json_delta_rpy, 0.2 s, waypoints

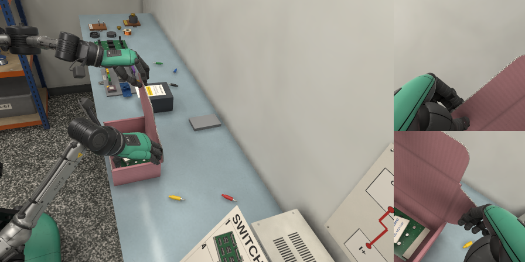R 563 -175 163, 1 23 -97, 99 13 4, 81, tips 15 -1 124, 21 95 125, 4 95 125, -13 95 122, -27 94 107. L 632 28 270, 52 -2 -86, -85 13 -51, 2, tips 15 -37 125, 21 -54 126, 4 -53 125, -12 -51 122, -28 -54 110. Base. Camera 475 -693 742, 34 66 -67, 92 -37 11

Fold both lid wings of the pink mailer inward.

{"right": {"position": {"x": 13.1, "y": -20.7, "z": 34.1}, "rotation": {"roll": 14.7, "pitch": 2.1, "yaw": -2.2}, "thumb": {"thumb_x": 0.1, "thumb_y": -0.6, "thumb_z": 0.1}, "index": {"index_x": 0.0, "index_y": -0.3, "index_z": 0.0}, "middle": {"middle_x": 0.0, "middle_y": 0.8, "middle_z": -0.1}, "ring": {"ring_x": 0.0, "ring_y": 0.2, "ring_z": 0.0}, "little": {"little_x": -0.7, "little_y": 1.7, "little_z": -1.0}}, "left": {"position": {"x": -16.8, "y": 1.3, "z": -12.1}, "rotation": {"roll": -0.5, "pitch": -12.8, "yaw": 0.6}, "grip": 0.00, "thumb": {"thumb_x": 1.0, "thumb_y": -14.0, "thumb_z": -4.0}, "index": {"index_x": -1.0, "index_y": 4.0, "index_z": -2.0}, "middle": {"middle_x": 0.0, "middle_y": 4.0, "middle_z": -1.0}, "ring": {"ring_x": 0.0, "ring_y": 2.0, "ring_z": -1.0}, "little": {"little_x": 1.0, "little_y": 2.0, "little_z": -1.0}}, "base": {"forward": 0.3, "left": 0.1, "turn_left": 0.0}}
